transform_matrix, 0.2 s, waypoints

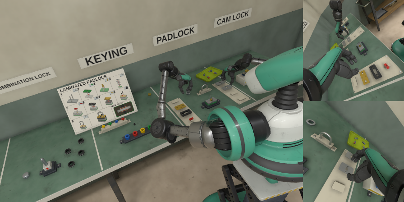R 620 -144 932, 0 0 -100, 98 20 0, 49, tips 15 15 124, 24 79 125, 7 79 125, -10 40 66, -22 39 59. L 512 198 1020, 1 0 -100, -20 98 0, 19, tips 15 -30 124, 24 -64 126, 6 -64 125, -10 -40 66, -22 -39 59. Camera -357 510 1701, 78 -9 -62, -22 -97 -13
right matrix: -0.201 0.980 -0.003 0.620 0.980 0.201 0.002 -0.144 0.003 -0.003 -1.000 0.932; gripper: 0.049; thumb: 0.015 0.015 0.124; index: 0.024 0.079 0.125; middle: 0.007 0.079 0.125; ring: -0.010 0.040 0.066; little: -0.022 0.039 0.059
left matrix: -0.979 -0.202 0.006 0.512 -0.202 0.979 -0.004 0.198 -0.005 -0.005 -1.000 1.020; gripper: 0.019; thumb: 0.015 -0.030 0.124; index: 0.024 -0.064 0.126; middle: 0.006 -0.064 0.125; ring: -0.010 -0.040 0.066; little: -0.022 -0.039 0.059

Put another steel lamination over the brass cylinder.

right matrix: -0.193 0.981 -0.003 0.621 0.981 0.193 -0.006 -0.146 -0.005 -0.004 -1.000 0.919; ring: -0.010 0.040 0.065; little: -0.021 0.039 0.059
left matrix: -0.979 -0.202 0.006 0.512 -0.202 0.979 -0.004 0.199 -0.005 -0.005 -1.000 1.020; thumb: 0.015 -0.031 0.124; little: -0.021 -0.039 0.059
